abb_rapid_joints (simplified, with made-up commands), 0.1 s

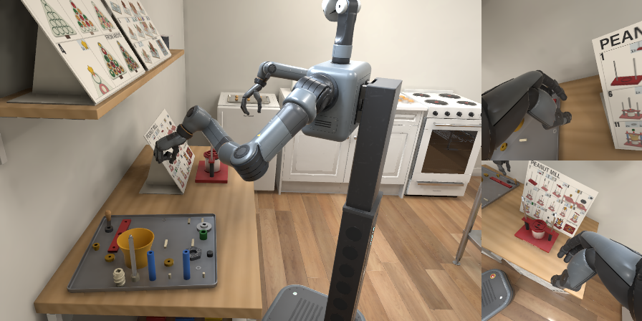R joints 24 72 -20 116 89 -73 13, 514 -255 273, -32 13 -94, 83 51 -21, 40, tips 17 18 124, 26 75 125, 6 75 124, -15 75 121. L joints 16 54 -30 113 13 -85 97, 584 335 196, 20 -8 -98, -61 -79 -6, 14, tips 17 -24 123, 25 -67 124, 6 -44 75, -13 -40 66. Torso joints 838. Base. Camera -257 1271 739, 44 -81 -40, -87 -49 3
T_ROB_R: MoveAbsJ [24.0,72.5,-19.6,115.9,88.7,-73.0,13.0], v10, fine, tool0;
T_ROB_R: g_MoveTo 40.0;
T_ROB_R: Set_thumb [16.5,18.5,123.8];
T_ROB_R: Set_index [26.1,75.0,124.5];
T_ROB_R: Set_middle [5.6,74.8,124.5];
T_ROB_R: Set_ring [-15.1,75.2,121.2];
T_ROB_L: MoveAbsJ [15.6,54.0,-29.9,112.6,13.3,-84.8,97.0], v10, fine, tool0;
T_ROB_L: g_MoveTo 14.2;
T_ROB_L: Set_thumb [17.3,-24.5,123.2];
T_ROB_L: Set_index [25.3,-66.6,124.3];
T_ROB_L: Set_middle [5.6,-43.7,74.5];
T_ROB_L: Set_ring [-13.1,-40.3,66.3];
Set_torso [837.5];
Set_base [0.0,0.0,0.0];

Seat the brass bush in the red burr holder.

T_ROB_R: MoveAbsJ [24.0,72.5,-19.7,115.9,88.6,-73.1,13.0], v10, fine, tool0;
T_ROB_R: g_MoveTo 39.9;
T_ROB_R: Set_thumb [16.6,18.2,123.9];
T_ROB_R: Set_index [26.0,75.5,124.7];
T_ROB_R: Set_middle [5.6,74.5,124.2];
T_ROB_R: Set_ring [-15.5,75.5,121.2];
T_ROB_L: MoveAbsJ [11.9,55.8,-26.3,108.2,13.4,-81.9,102.2], v400, fine, tool0;
T_ROB_L: g_MoveTo 17.6;
T_ROB_L: Set_thumb [17.2,-22.5,123.9];
T_ROB_L: Set_index [26.1,-69.4,124.8];
T_ROB_L: Set_middle [5.6,-43.8,75.2];
